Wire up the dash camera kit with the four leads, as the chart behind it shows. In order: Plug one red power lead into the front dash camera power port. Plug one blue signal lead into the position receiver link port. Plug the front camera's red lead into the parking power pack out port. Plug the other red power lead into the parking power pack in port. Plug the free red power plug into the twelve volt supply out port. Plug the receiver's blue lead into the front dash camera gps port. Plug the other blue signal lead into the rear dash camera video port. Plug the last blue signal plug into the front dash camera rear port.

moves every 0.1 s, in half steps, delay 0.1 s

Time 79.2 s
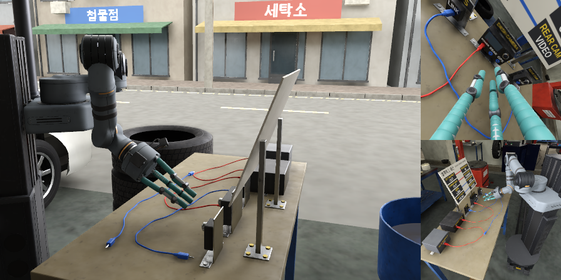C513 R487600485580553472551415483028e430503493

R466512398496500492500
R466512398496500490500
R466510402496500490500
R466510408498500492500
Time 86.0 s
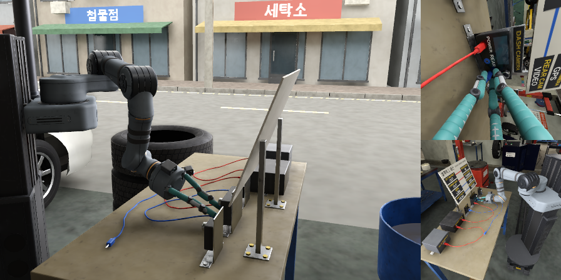C513 R506605481579534450555424534021e453522510

hold
hold
hold
R482490510
R462480520500502500500
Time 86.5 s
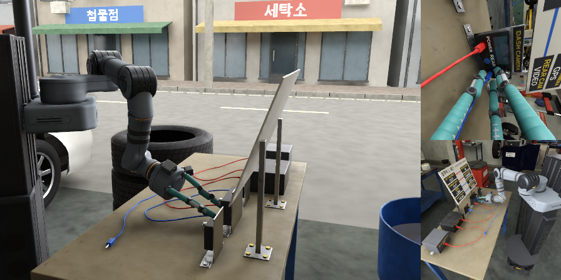C513 R506605481580534450554423535028e453522510

R450474516502510496500
R448478506506522492500
R454484496506530488500
R458488490506534486500
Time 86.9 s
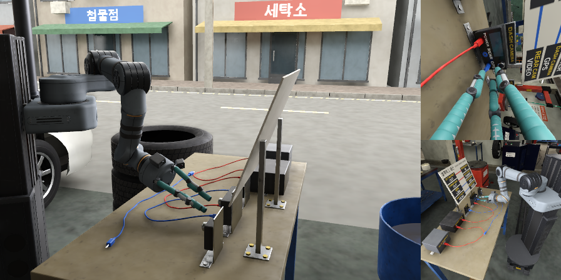C513 R496601484576533444555421528028e449519512

R456490486506534486500
R454488484508536486500
R454490484508536488500
R456490486506536488500
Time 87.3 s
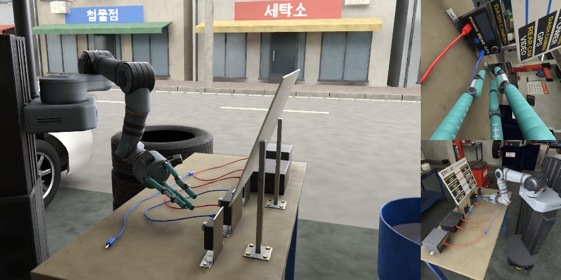C513 R487598482564530429552415510028e450519522

R456494488506536486500
R456494488506536486500
R454498486508536488500
R454500486508536488500
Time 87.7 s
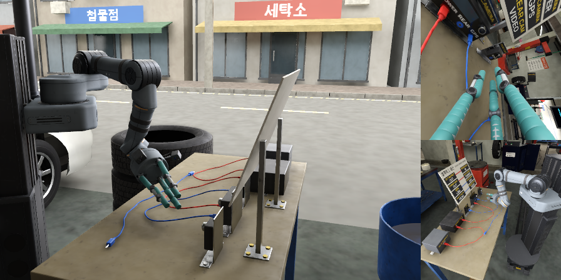C513 R478597479547529417544410493028e453518532

R456502488506536486500
R456506488506536486500
R456508490508536488500e526498516
R454510488508536488500
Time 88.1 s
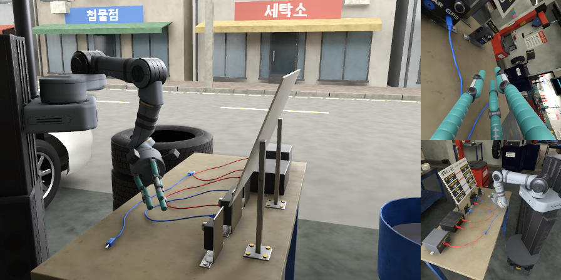C513 R468597476527530409531407478028e456517538

R454512488508534488500
R454514488508534488500
R456514490508534488500
R456516490508534488500
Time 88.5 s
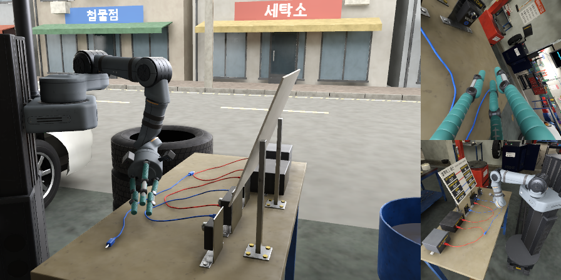C513 R458600473506534406515407467028e460516538

R458516490508532488500
R460514490508530488500
R468510492506524490500
R478508496504518494500
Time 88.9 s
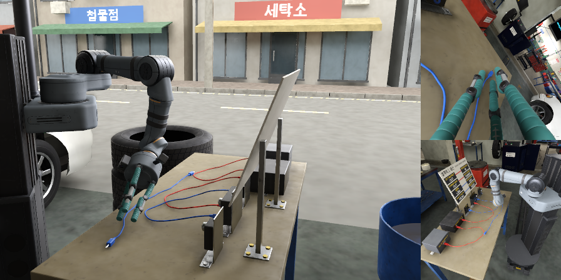C513 R449603471487540409497408460028e462515536

R490504498
hold
R498500500
hold
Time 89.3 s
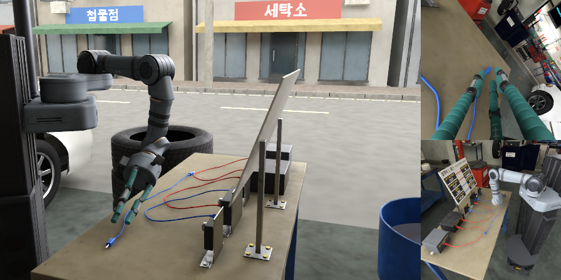C513 R446604471481542411491409459028e462514535

hold
hold
R496504480500502500500
R492510460
